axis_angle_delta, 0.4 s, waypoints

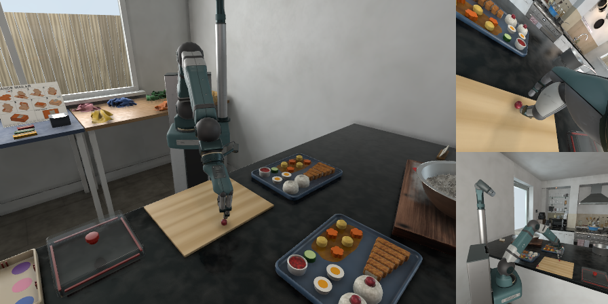R 692 151 61, 0 -2 -100, 97 23 0, 16, tips 15 25 125, 15 68 125, 7 44 74. Base. Camera 1297 139 523, -91 4 -42, 5 100 -1

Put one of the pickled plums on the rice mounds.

position: 0.0 0.0 -3.5; rotation: 0.54 -0.39 0.74 0.1; gripper: 1.6; thumb: 0.0 0.1 0.0; index: 0.0 0.0 0.0; middle: 0.0 0.0 0.0
base: 0.0 0.0 0.0
